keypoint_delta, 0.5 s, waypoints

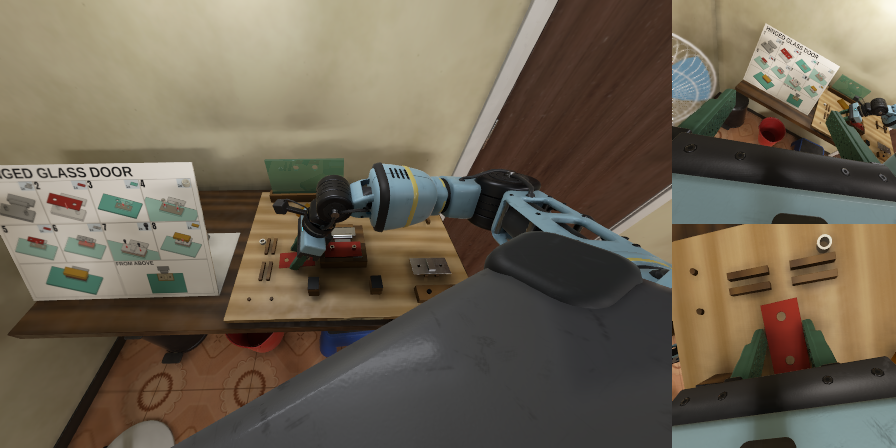R -102 471 317, -47 88 -4, -9 0 100, 44. L -413 77 -201, -24 37 90, 94 -14 31, 110. Base. Head -27 48. Camera 1365, 0 74 67, 100 0 0

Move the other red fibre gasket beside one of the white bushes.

R471481547500500505501500496 L500500500 B500500500 E501500
